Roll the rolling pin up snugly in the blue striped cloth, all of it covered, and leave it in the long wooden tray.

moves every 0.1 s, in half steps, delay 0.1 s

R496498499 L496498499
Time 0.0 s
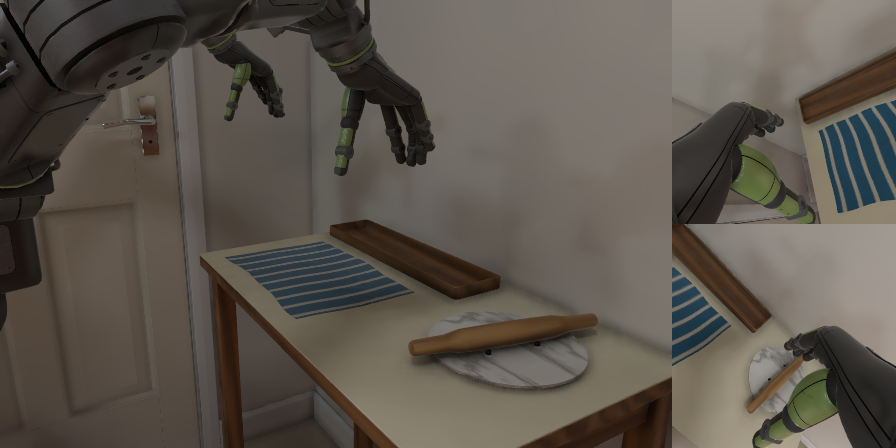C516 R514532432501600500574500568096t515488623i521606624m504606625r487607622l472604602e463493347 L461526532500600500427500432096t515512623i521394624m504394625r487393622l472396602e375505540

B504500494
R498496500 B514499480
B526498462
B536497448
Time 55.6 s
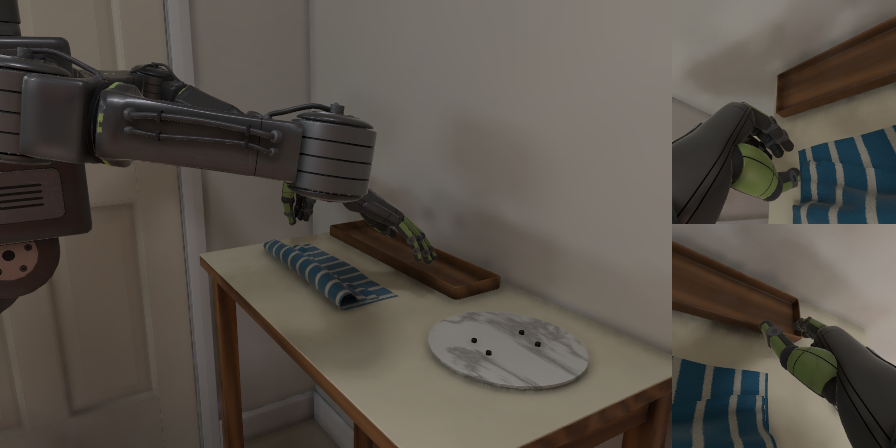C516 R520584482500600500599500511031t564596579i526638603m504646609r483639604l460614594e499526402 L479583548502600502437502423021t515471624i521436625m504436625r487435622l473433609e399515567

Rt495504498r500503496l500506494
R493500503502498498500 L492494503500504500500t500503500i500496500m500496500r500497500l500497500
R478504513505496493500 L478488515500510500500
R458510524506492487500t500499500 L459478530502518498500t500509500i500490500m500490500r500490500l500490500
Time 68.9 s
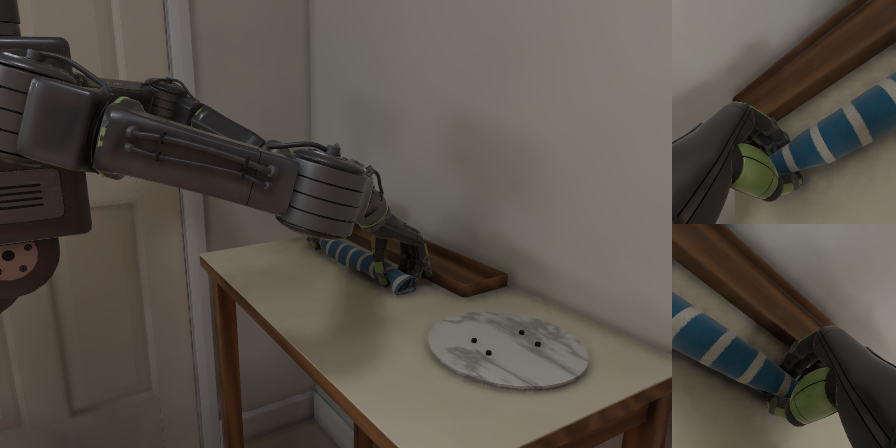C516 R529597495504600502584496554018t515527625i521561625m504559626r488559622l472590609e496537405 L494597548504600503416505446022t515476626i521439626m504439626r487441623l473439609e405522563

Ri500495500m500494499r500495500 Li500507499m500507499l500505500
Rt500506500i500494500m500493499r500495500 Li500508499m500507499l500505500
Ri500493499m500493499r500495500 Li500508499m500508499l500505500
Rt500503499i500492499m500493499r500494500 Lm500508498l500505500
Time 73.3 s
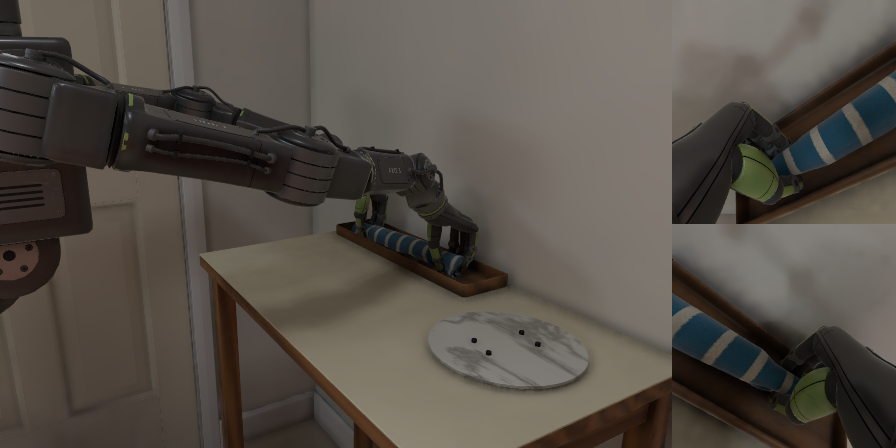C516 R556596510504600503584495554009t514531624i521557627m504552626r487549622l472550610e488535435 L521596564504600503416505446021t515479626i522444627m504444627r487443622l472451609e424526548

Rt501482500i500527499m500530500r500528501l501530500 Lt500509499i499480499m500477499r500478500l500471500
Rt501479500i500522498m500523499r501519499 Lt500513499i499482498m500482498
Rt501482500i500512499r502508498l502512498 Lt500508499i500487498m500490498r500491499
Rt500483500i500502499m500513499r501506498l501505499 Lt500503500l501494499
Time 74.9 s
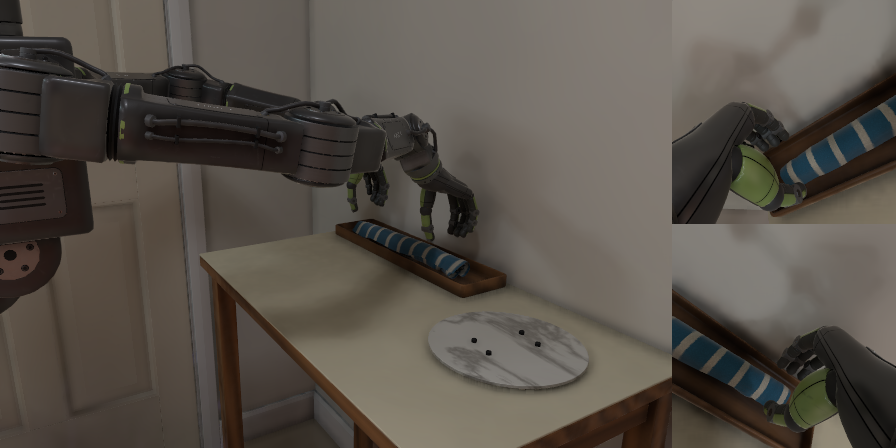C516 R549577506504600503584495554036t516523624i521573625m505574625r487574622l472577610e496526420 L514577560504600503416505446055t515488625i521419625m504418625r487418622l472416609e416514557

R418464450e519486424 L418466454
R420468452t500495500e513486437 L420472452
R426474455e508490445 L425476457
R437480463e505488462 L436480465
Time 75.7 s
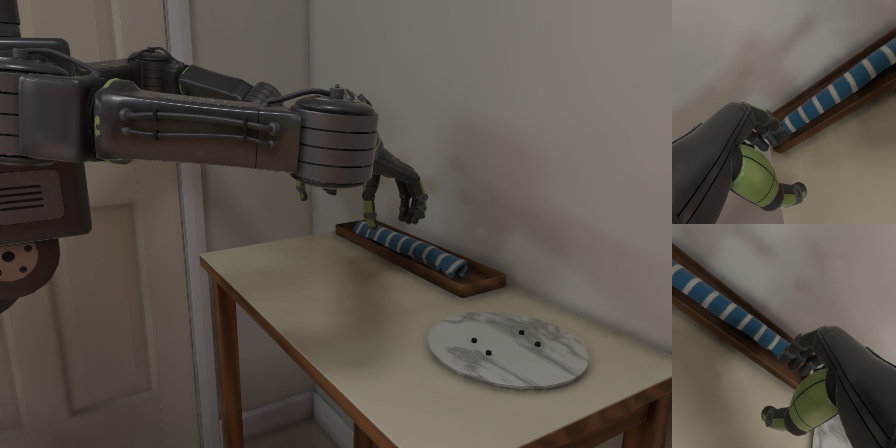C516 R525568493504600503584495554054t515512624i521581625m504582625r487581622l472584610e500522400 L490569547504600503416505446055t515488625i521419625m504418625r487418622l472416609e400507566

hold
hold
hold
hold
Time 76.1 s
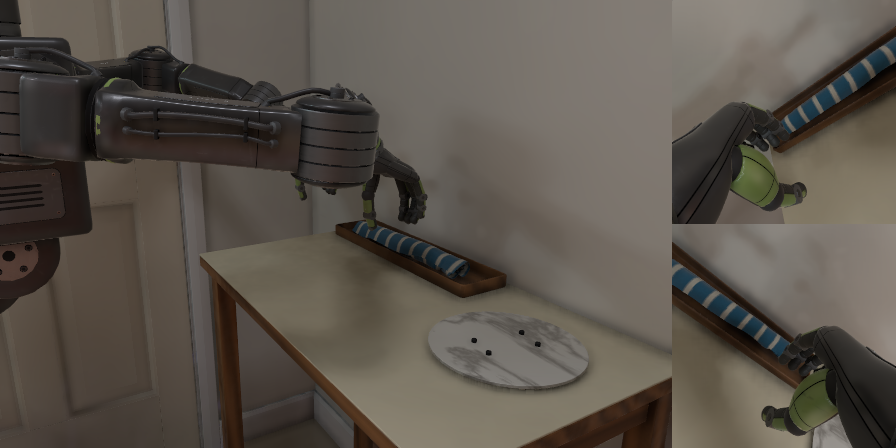C516 R525569493504600503584495554054t515512624i521581625m504582625r487581622l472584610e500522400 L490569546504600503416505446055t515488625i521419625m504418625r487418622l472416609e400506566

hold
hold
hold
hold
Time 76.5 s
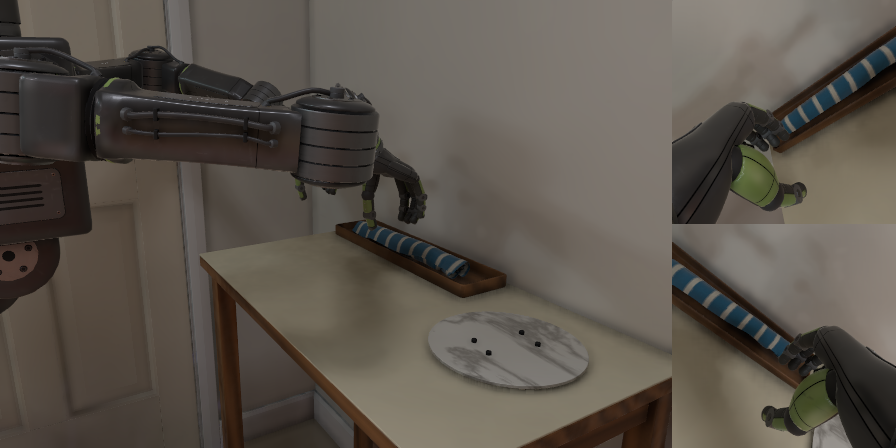C516 R525569493504600503584495554054t515512624i521581625m504582625r487581622l472584610e500522400 L490569546504600503416505446055t515488625i521419625m504418625r487418622l472416609e400506566

hold
hold
hold
hold
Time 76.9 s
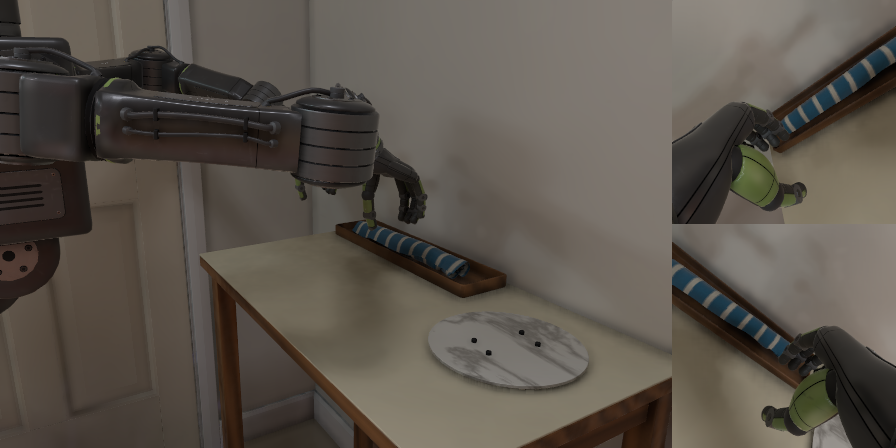C516 R525569493504600503584495554054t515512624i521581625m504582625r487581622l472584610e500522400 L490569546504600503416505446055t515488625i521419625m504418625r487418622l472416609e400506566

done
